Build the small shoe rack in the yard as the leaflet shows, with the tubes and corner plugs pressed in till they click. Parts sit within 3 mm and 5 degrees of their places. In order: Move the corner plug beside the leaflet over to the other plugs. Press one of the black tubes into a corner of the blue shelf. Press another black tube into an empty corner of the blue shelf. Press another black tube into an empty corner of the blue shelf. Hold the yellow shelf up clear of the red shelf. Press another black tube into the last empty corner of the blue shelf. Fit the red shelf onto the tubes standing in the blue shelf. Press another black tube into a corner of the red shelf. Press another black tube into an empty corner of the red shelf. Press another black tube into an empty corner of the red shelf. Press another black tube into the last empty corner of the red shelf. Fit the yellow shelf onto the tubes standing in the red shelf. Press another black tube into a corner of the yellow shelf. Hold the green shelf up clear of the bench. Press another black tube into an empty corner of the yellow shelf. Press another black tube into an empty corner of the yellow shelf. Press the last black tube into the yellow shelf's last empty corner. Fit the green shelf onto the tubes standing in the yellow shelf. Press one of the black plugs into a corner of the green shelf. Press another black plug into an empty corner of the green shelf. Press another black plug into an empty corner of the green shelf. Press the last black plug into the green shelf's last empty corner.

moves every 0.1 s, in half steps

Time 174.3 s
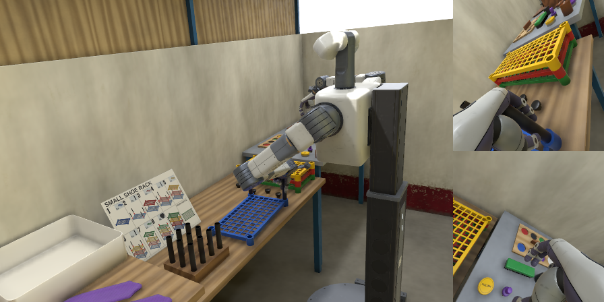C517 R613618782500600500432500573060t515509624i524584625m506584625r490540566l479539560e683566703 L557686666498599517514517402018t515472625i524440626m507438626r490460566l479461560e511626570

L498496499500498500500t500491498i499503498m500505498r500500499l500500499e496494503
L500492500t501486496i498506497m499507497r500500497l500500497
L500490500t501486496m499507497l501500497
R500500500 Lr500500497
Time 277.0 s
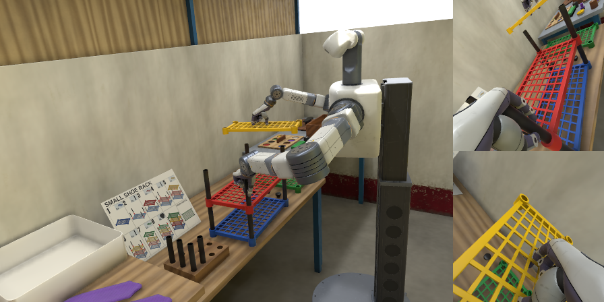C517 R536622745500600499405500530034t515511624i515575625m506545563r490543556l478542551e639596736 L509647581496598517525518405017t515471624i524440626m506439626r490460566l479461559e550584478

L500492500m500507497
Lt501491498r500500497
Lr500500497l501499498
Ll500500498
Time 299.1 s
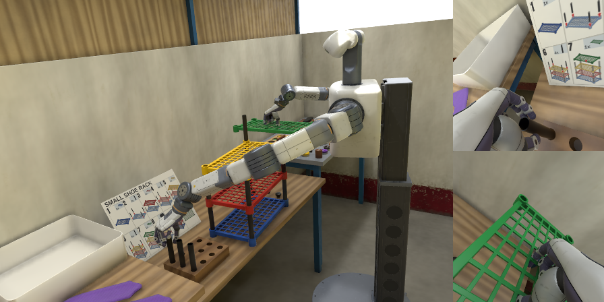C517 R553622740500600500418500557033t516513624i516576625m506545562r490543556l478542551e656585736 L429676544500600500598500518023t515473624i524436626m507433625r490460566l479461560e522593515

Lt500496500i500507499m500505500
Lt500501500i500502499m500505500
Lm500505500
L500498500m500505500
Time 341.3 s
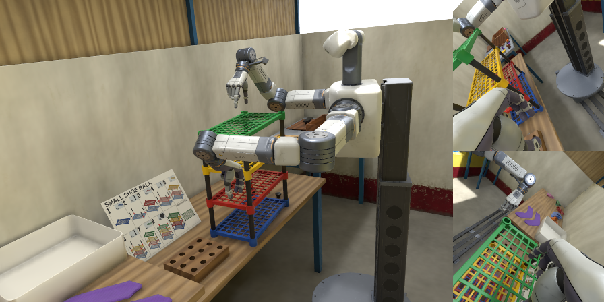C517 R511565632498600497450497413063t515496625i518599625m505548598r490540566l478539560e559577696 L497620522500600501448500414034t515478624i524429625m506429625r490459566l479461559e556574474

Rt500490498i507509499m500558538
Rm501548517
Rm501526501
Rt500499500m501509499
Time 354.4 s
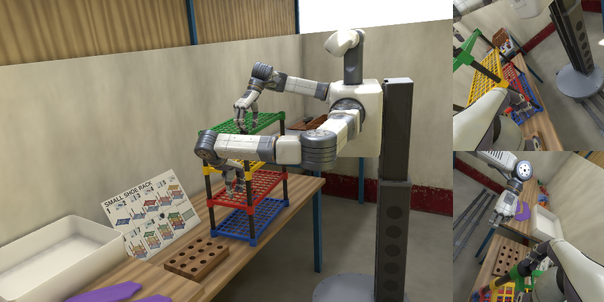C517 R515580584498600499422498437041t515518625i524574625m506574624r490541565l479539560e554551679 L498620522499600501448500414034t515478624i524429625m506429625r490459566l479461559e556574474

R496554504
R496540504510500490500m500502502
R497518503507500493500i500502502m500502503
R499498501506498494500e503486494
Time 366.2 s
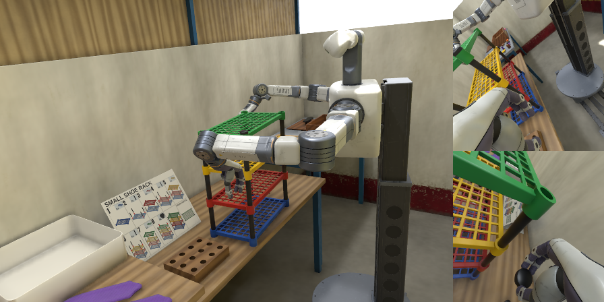C517 R518612711500600500411500453025t515525624i524566625m506565625r490541557l478541551e617579738 L497620522500600500448500414034t515478624i524429625m506429625r490459566l479461559e556574474

R489380477
R487380471
R484384468e454450486
R481386463
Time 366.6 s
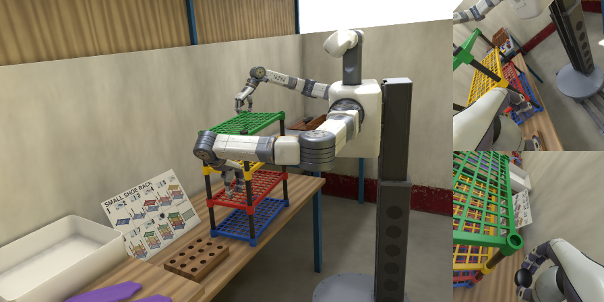C517 R515589706500600500412500453025t515525624i524566625m506565625r490543556l478541551e609571736 L497620522500600500448500414034t515478624i524429625m506429625r490459566l479461559e556574474

R474398447
R468414431
R457448414
R450476398
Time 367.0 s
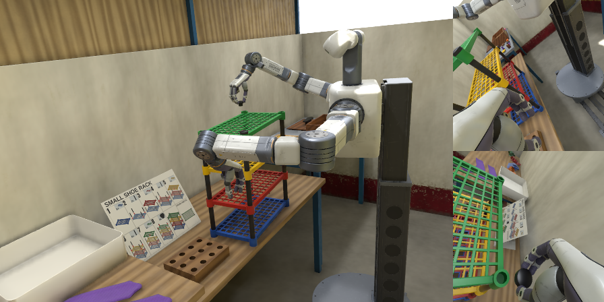C517 R511573696500600500411500453025t515525624i524566625m506565625r490543556l478541551e597563731 L497620522500600500448500414034t515478624i524429625m506429625r490459566l479461559e556574474

R446498388
R445504387e432482454
R446506388e433482450
R446504388e432480443
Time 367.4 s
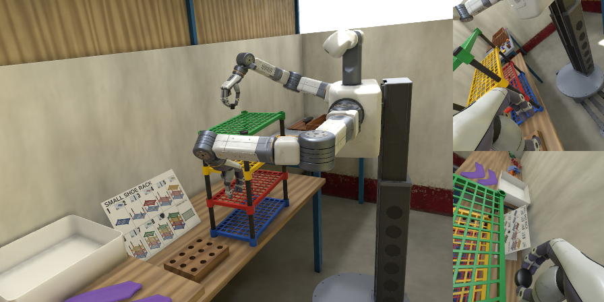C517 R499572672501600500412501453025t515525624i524566625m506565625r490543556l478541551e583559722 L497620522500600500448500414034t515478624i524429625m506429625r490459566l479461559e556574474

R446506388
R446504388
R446506388
R448504390
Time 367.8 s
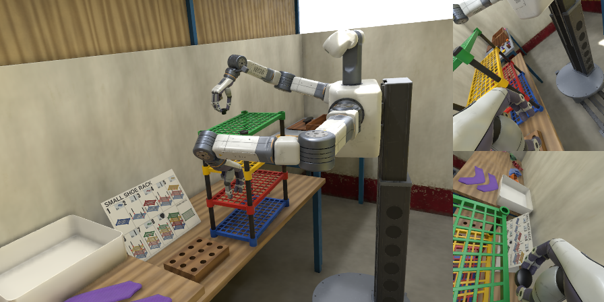C517 R489573650501600500411501453025t515525624i524566625m506565625r490543556l478541551e569556708 L497620522500600500448500414034t515478624i524429625m506429625r490459566l479461559e556574474

R448504390e443482414
R448504390e447480407
R446504388e452484400
R446504388e455490391
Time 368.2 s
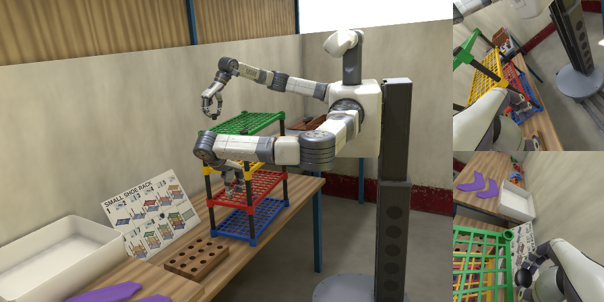C517 R478574629501600500412501453025t515525624i524566625m506565625r490543556l478541551e558553690 L497620522500600500448500414034t515478624i524429625m506429625r490459566l479461559e556574474

R448504390e462490387
R452506397e475474386
R461504416e487472402
R470500440e495474422
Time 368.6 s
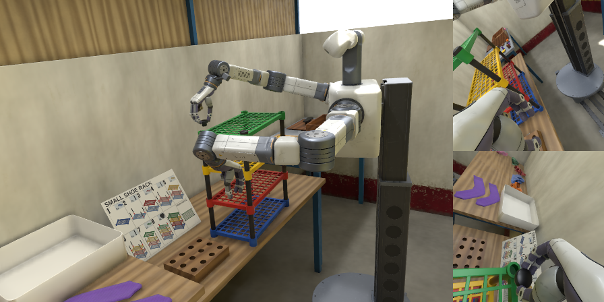C517 R470575610501600500412501453025t515525624i524566625m506565625r490543556l478541551e553549668 L497620522500600500448500414034t515478624i524429625m506429625r490459566l479461559e556574474

R484498468
Rt500516496i498492498
hold
hold
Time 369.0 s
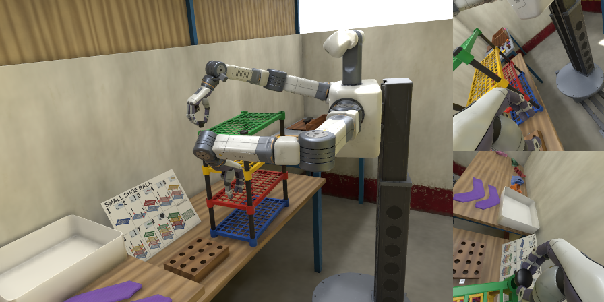C517 R467574605500600500411500453025t515525624i523566625m506565625r490543556l478541551e552547662 L497620522500600500448500414034t515478624i524429625m506429625r490459566l479461559e556574474

hold
R499510501
R496518504
R497524506
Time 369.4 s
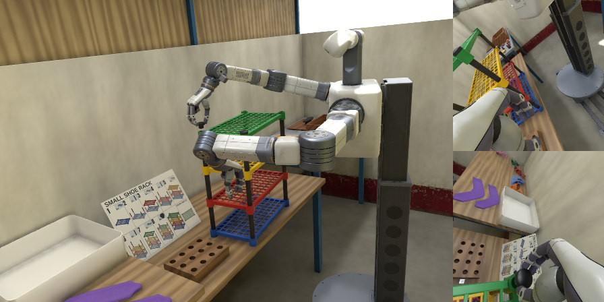C517 R466576605500600500412500453025t514525624i523566625m506565625r490543556l478541551e552548663 L497620522500600501448500414034t515478624i524429625m506429625r490459566l479461559e556574474

R498522504
R501524501
R500526500
hold
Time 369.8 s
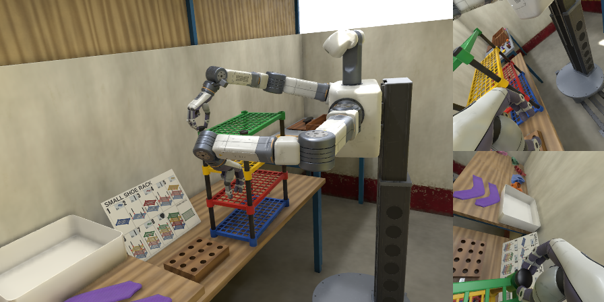C517 R466581605500600500411500453025t514525624i523566625m506565625r490543556l478541551e552551665 L497620522500600501448500414034t515478624i524429625m506429625r490459566l479461559e556574474

R499508499
hold
hold
R500504500t501508499i500496499m500496499
R500508500t501500500i500499500m500499500
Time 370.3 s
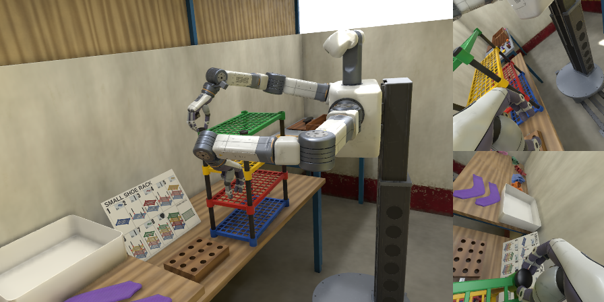C517 R466582605500600500411500453026t514525625i523566625m506565625r490543556l478541551e552551665 L497620522500600500448500414034t515478624i524429625m506429625r490459566l479461559e556574474

Rt500498500i500502500m500502500
R500502500t500496500i500505500m500504500
R500490500t500493500i500509500m500511500r500499502l500499502
R501476501i500508500r500497503l500499504
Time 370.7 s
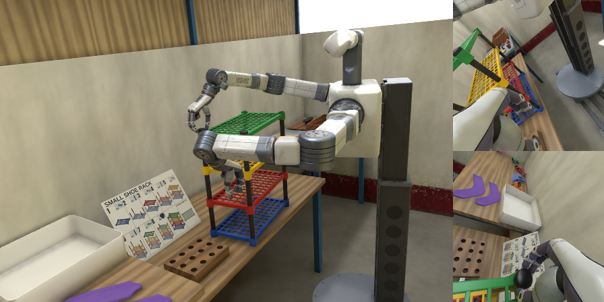C517 R466582605500600500411500453035t514521625i523571626m506570626r490543556l478541552e551552665 L497620522500600500448500414034t515478624i524429625m506429625r490459566l479461559e556574474

R508470503t500497500i500504500m500506500r500498506l500499503
R517476506r500499504l501499505
R528490512t501501500
R534504518r500500502l501499504
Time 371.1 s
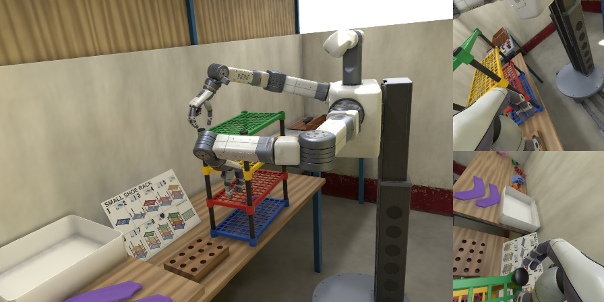C517 R469578606500600500411500453043t515517625i523575626m506576626r490541562l479539557e553549668 L497620522500600501448500414034t515478624i524429625m506429625r490459566l479461559e556574474

R525514515r500500502l500500502
R511520509r500500502l500500502e502502520
R500534500502500496500r500500502e500506503
R499550499504500493500m501499500r500500502e494518497
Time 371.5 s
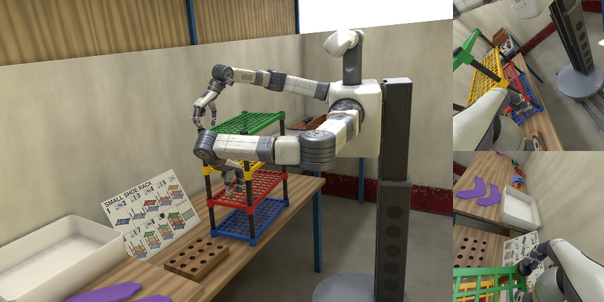C517 R472579608499600500411499454043t515518625i523575625m506576625r490540564l479539559e554549674 L497620522500600500448500414034t515478624i524429625m506429625r490459566l479461559e556574474

R499560499504500490500r500500502e492524494
R499566501506500489500
R497558503i501500501
R497544503506498489500m501499502
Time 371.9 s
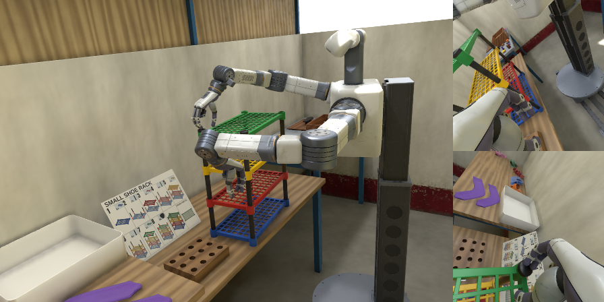C517 R473580608498600499411497454043t515518625i523576624m506576624r490540566l479539560e554550674 L498620522499600500448500414034t515478624i524429625m506429625r490459566l479461559e556574474

R497522500504498490500
R497500500503500494500i501500502
R490490496
R479486490
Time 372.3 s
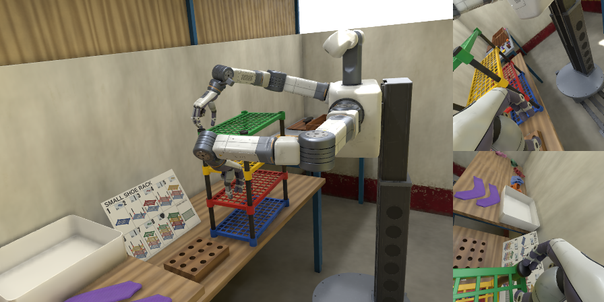C517 R472579608499600499411499454042t515518625i524575626m507575626r490540566l479539560e554549674 L497620522500600500448500414034t515478624i524429625m506429625r490459566l479461559e556574474

R472492482
R471506481i499500500m499501500
R480524488i499500499
R489534497
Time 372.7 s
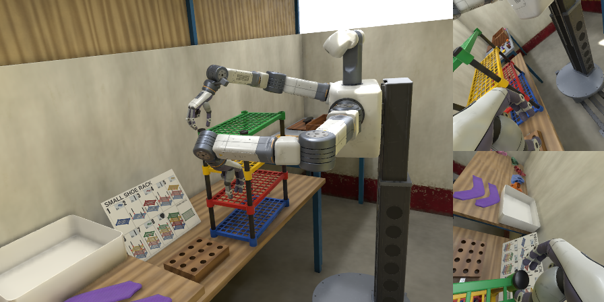C517 R467580605500600500411500454042t515518625i524575626m506575626r490540566l479539560e552551665 L497620521500600501448500414034t515478624i524429625m506429625r490459566l479461559e556574474

R497526503m500500499
hold
hold
hold
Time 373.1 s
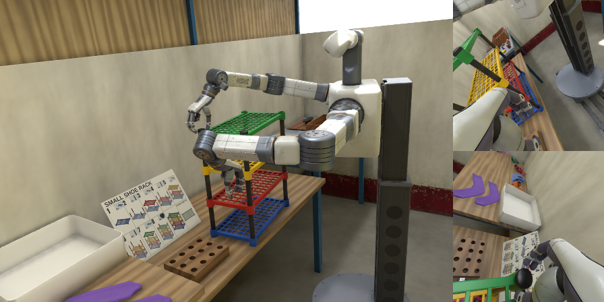C517 R466583605500600500411500454042t515518625i523575625m506575625r490540566l479539560e551552666 L497620522500600500448500414034t515478624i524429625m506429625r490459566l479461559e556574474

hold
R499502499t500506499i500495500m500496500
R499504499
Rt500505500i500495500m500496500
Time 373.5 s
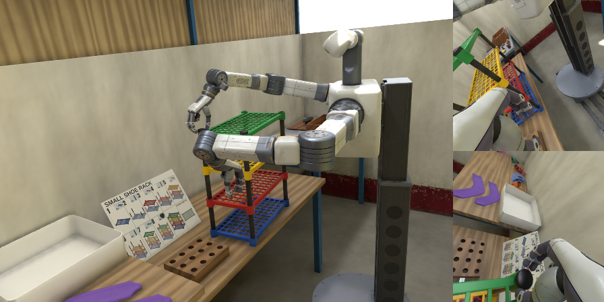C517 R466583605500600500411500454035t515522624i523572625m506573625r490540566l479539560e551552666 L497620522500600500448500414034t515478624i524429625m506429625r490459566l479461559e556574474

Rt500499500i500495500m500496500
Ri500495500m500496500
Ri500495500m500496500
Rt500499500i500495500m500496500
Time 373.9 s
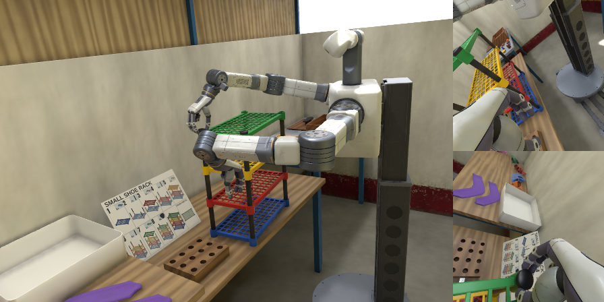C517 R466583605500600500411500454031t515521624i523565626m506567625r490540566l479539560e551552666 L497620522500600500448500414034t515478624i524429625m506429625r490459566l479461559e556574474

Ri500495500m500496500
R500496500i500501500m500496500
R500492500i500501500m500496500
R501492501t500504500i500497500m500499500
R503492500t501510499i500493499m500497499r500500498l500500498
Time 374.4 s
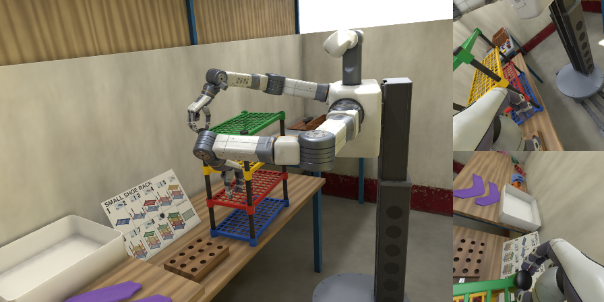C517 R466582605500600500411500454029t515520624i524565626m506564626r490540566l479539560e551552665 L497620522500600501448500414034t515478624i524429625m506429625r490459566l479461559e556574474

Rm500497498r500500497l501500497
Rt501510498i499493498m500496498
Rm500495498r500500497l501501497
Rt501512498i498491498m500494498r500500497
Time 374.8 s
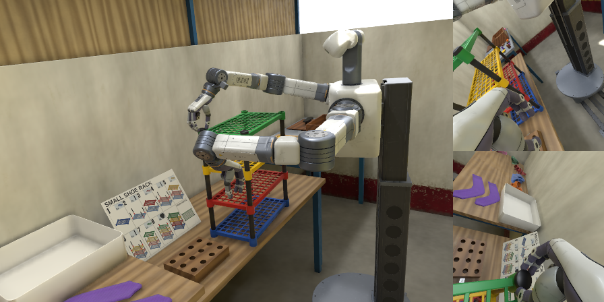C517 R466582605500600500411500454026t515523624i524564626m506564625r490540562l479540556e551552665 L497620522500600500448500414034t515478624i524429625m506429625r490459566l479461559e556574474

Rt501513497i498490497m500493498l500500498
R500500500t500507499i499495499m500497499r500500499
R500502500t501500500i500501500m500501500r500500502l500500501
R500504500t500498500i500503500m500503500r500500502l500500502
Rt500496500i500505500m500505500
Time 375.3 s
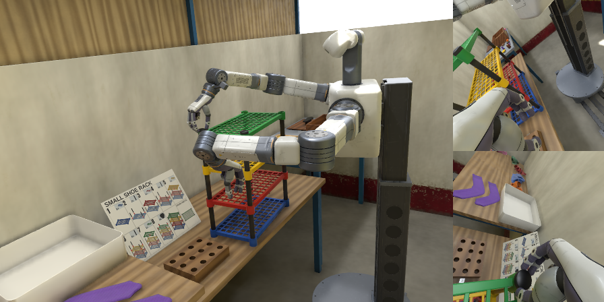C517 R466582605500600500411500454029t515521625i524565626m506565625r491540562l479540556e551552665 L497620522500600500448500414034t515478624i524429625m506429625r490459566l479461559e556574474

R500488500t500490500i500515499m500513500r500500501
R500464500t500485500i500520499m500519500r500500502l500500502e505478487
R501444510t500491500i500515499m500515500e510466490
R504440530r500500502
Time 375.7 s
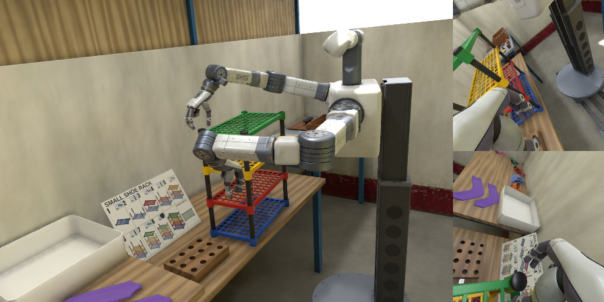C517 R466577605500600500411500454059t515509625i524584625m506583625r491540564l479540558e552549664 L497620522500600500448500414034t515478624i524429625m506429625r490459566l479461559e556574474

R508456561i500501500r500500502l500500501
R512474594
R514492619l500499501
R515496629
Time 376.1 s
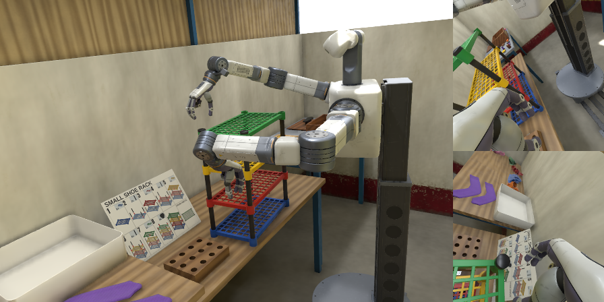C517 R468571621500600500411500454061t515509625i524585625m506585625r491540566l478539559e555547676 L497620522500600501448500414034t515478624i524429625m506429625r490459566l479461559e556574474

R515498626e529506591
R515496623e536504584
R517496622
R515496623
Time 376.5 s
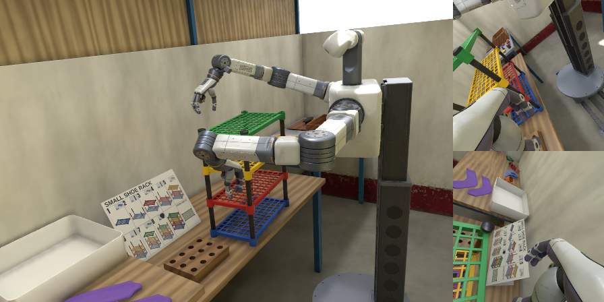C517 R471570642500600500411500454061t515509625i524585625m506585625r491540566l478539560e561548692 L497620522500600501448500414034t515478624i524429625m506429625r490459566l479461559e556574474

R515496626
R517500625
R520504625e537512556
R522510622e538512555
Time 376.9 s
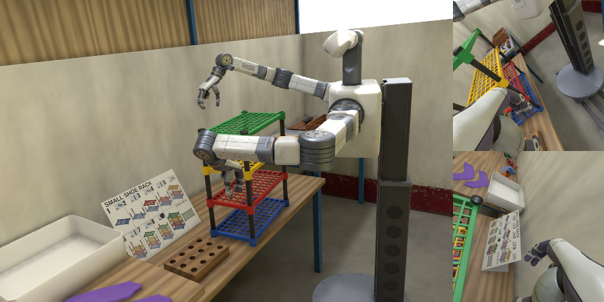C517 R475570669500600500411500454061t515509625i524585625m506585625r491540566l478539560e568551704 L497620522500600501448500414034t515478624i524429625m506429625r490459566l479461559e556574474

R527520621e542516556
R531534617
R537550608
R541562599
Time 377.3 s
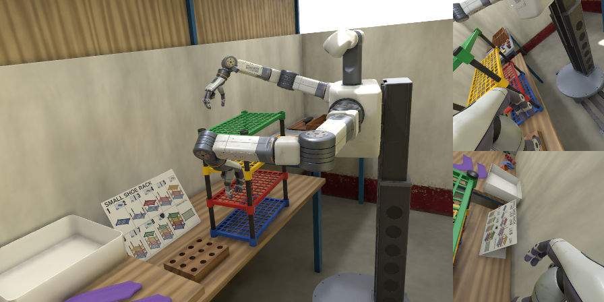C517 R481576692500600500411500454061t515509625i524585625m506585625r491540566l478539560e576556715 L497620522500600501448500414034t515478624i524429625m506429625r490459566l479461559e556574474

R546576583
R551588571e565548557
R554598554e567548553
R554604540e572550547
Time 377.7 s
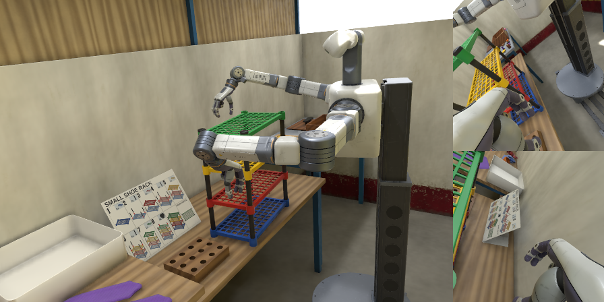C517 R490592706500600500411500454061t515509625i524585625m506585625r491540566l478539560e588566727 L497620522500600501448500414034t515478624i524429625m506429625r490459566l479461559e556574474

R553608524e568550540
R553612513
R554614504
R554614501
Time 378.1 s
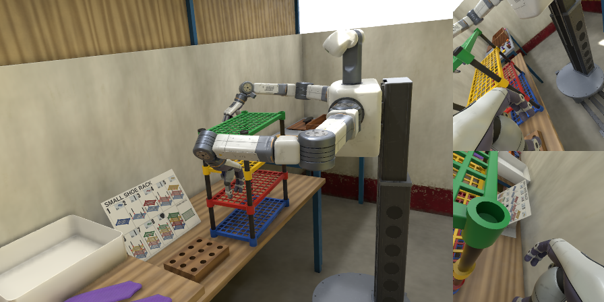C517 R500613710500600500411500454061t515509625i524585625m506585625r491540566l478539560e601575733 L497620522500600501448500414034t515478624i524429625m506429625r490459566l479461559e556573474

R554614499
R552614497e549532514
R552616497
R551612498
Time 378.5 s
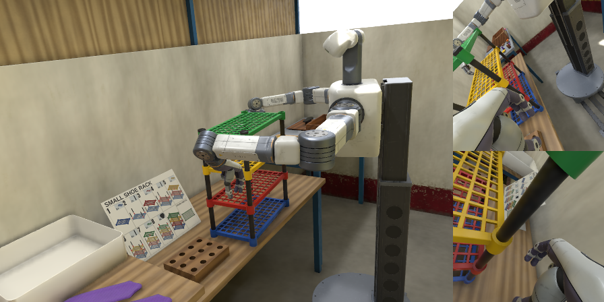C517 R511635709500600500411500454061t515509625i524585625m506585625r491540566l478539560e611582736 L497620522500600501448500414034t515478624i524429625m506429625r490459566l479461559e556573474

R554614499
R554614499
R552614497
R552612497e525524501
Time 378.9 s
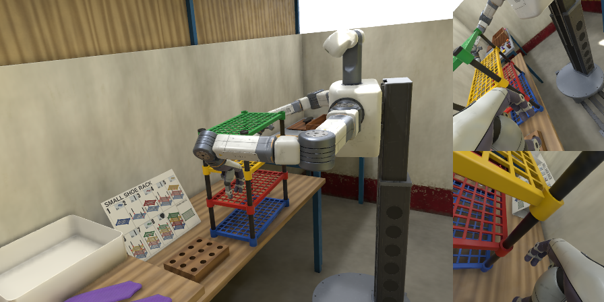C517 R520655709500600500411500454061t515509625i524585625m506585625r491540566l478539560e619589737 L497620522500600501448500414034t515478624i524429625m506429625r490459566l479461559e556573474

R552614497
R554614499
R552612497
R551610498
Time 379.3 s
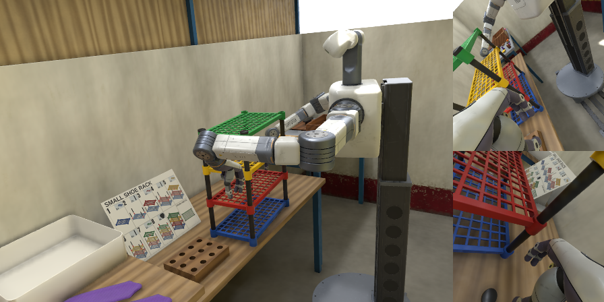C517 R531680708500600500411500454061t515509625i524585625m506585625r491540566l478539560e623594737 L497620522500600501448500414034t515478624i524429625m506429625r490459566l479461559e556574474

R545598498
R535576499
R521548499
R510522499
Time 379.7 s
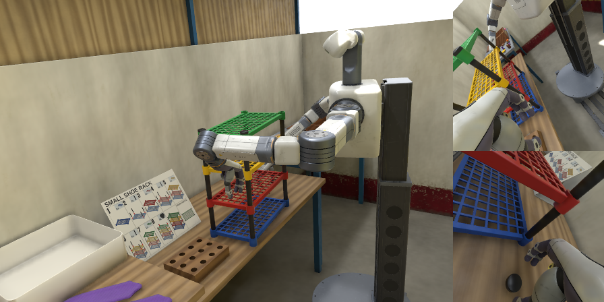C517 R538695708500600500411500454061t515509625i524585625m506585625r491540566l478539560e624600735 L497620522500600501448500414034t515478624i524429625m506429625r490459566l479461559e556574474

hold
hold
R500514500t500505500i500495500m500495500
R499528501
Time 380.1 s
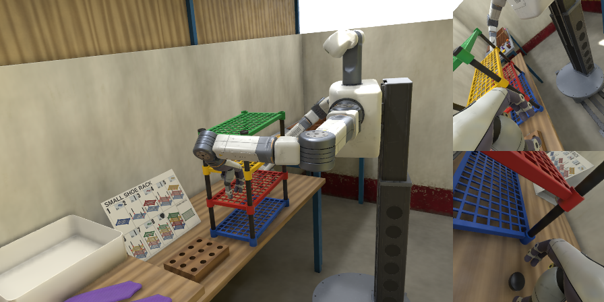C517 R539697708500600500411500454059t515510625i524584625m506584625r491540566l478539560e624601735 L497620522500600501448500414034t515478624i524429625m506429625r490459566l479461559e556574474

R500536500i500495500m500495500
R499532501t500504500i500495500m500495500e487514493
R500522500t500504500i500495500m500495500
R500514500t500504500i500495500m500495500
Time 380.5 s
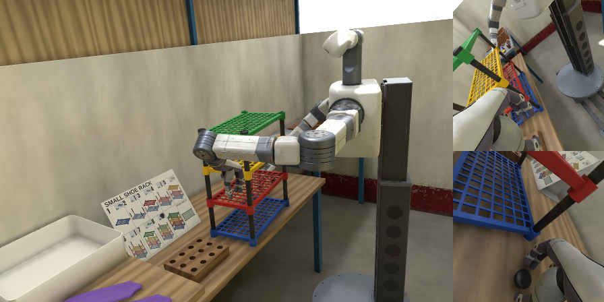C517 R539703708500600500411500454045t515516625i524576625m506576625r491540566l478539560e622604733 L497620522500600500448500414034t515478624i524429625m506429625r490459566l479461559e556574474

Rt500504500i500495500m500495500
Rt500504500i500495500m500495500
Rt500504500i500495500m500495500
Rt500505500i500495500m500495500
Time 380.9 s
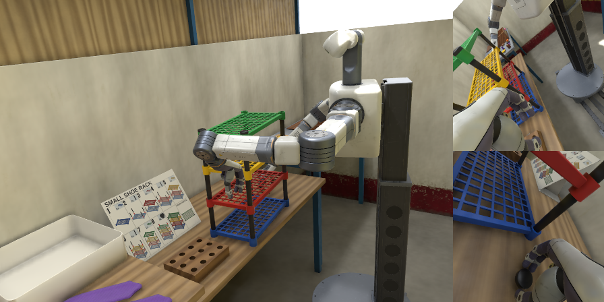C517 R539704708500600500411500454036t515520625i524571625m506571625r491540566l478539560e622605733 L497620522500600500448500414034t515478624i524429625m506429625r490459566l479461559e556574474

Rt500505500i500495500m500495500
R500496500t500505500i500495500m500495500
R500478500t500505500i500495500m500495500
R501452499500498500500t500502500i500499500m500499500
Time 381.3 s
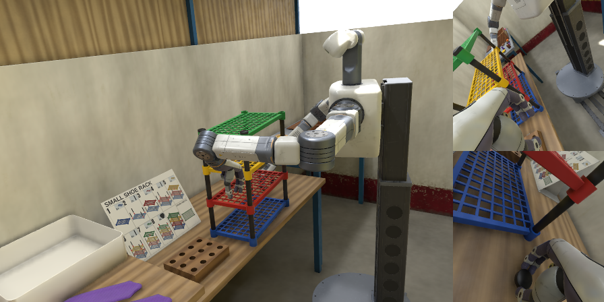C517 R539702708500600500411500454028t515523625i524566626m506566626r491540566l478539560e622604733 L497620522500600500448500414034t515478624i524429625m506429625r490459566l479461559e556574474

R506422494500496500500t500508498i499497499m500497498r499500499l501500499
R512402489500494500500t501515496i499495498m500495497r500500497l501500497
R519390482500490500500t501518495i499492497m500492496
R523386478500488500500t501516496i499492498r500500497
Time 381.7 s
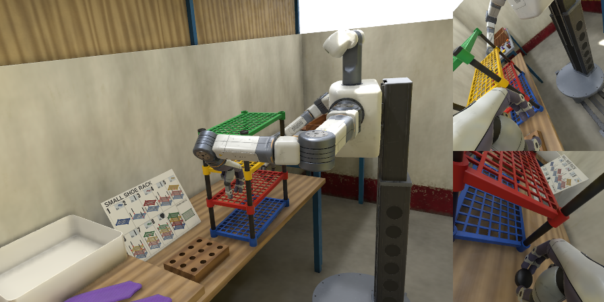C517 R541682706500600501414500449026t515525624i524566625m507566625r491540563l479539557e628595737 L497620522500600501448500414034t515478624i524429625m506429625r490459566l479461559e556574474

R526384475499486499500t501516496i498491498m499491497r500500497l501501497
R526386475499486499500
R526386475499484499500r500500497
R526386475500486500500r500500497l500500498
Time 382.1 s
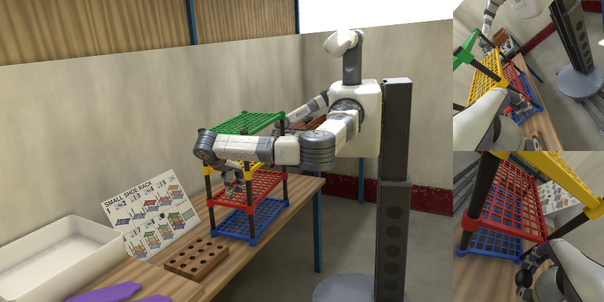C517 R546660701500600501419500441025t515525624i523566625m506565625r491540560l479540554e637586739 L497620522500600501448500414034t515478624i524429625m506429625r490459566l479461559e556574474

R526384475500486500500
R528386474499486499500r500501497l500500498
R526386475499484499500
R526386475499486499500
